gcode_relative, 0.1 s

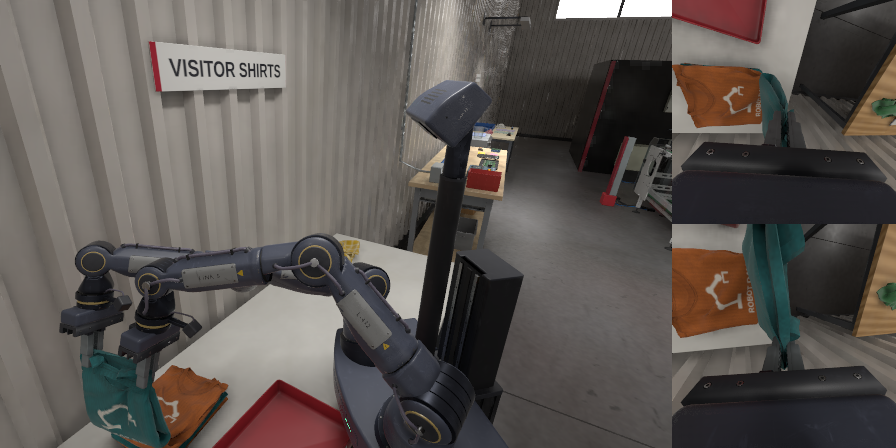R 725 -99 291, 15 29 -95, 53 79 32, 8. L 600 -16 291, 23 15 -96, 54 80 26, 7. Base. Camera 385 618 889, -25 -89 -39, -97 25 4

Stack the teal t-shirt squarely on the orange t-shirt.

T1 G91 G1 X0.0 Y-0.2 Z-1.3 A0.0 B0.0 C0.0 S4.3
T2 G91 G1 X0.0 Y-0.1 Z-1.5 A0.0 B0.0 C0.0 S4.1
